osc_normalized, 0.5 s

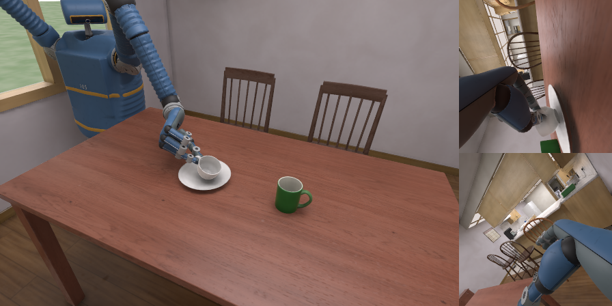R 654 -2 1014, 3 97 -24, 99 -1 11, 154, tips 26 -17 196, 37 167 199, 7 168 200, -22 168 194. L 465 944 832, 16 91 -38, -98 11 -15, 0, tips 27 -59 197, 33 -81 199, 11 -72 101, -18 -69 90. Camera 1147 1369 1360, -78 -33 -54, -41 91 3

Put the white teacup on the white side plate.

[0.000, 0.000, 0.000, 0.000, 0.000, 0.000, -1.00, 0.000, 0.000, 0.000, 0.000, 0.000, 0.000, 0.000, 0.000, 0.000, 0.000, 0.000, 0.000, -0.016, -0.089, -0.120, 0.000, 0.000, 0.000, 1.00, 0.006, 0.000, 0.000, 0.000, 0.000, 0.000, 0.000, 0.000, 0.000, 0.000, 0.000, 0.000]
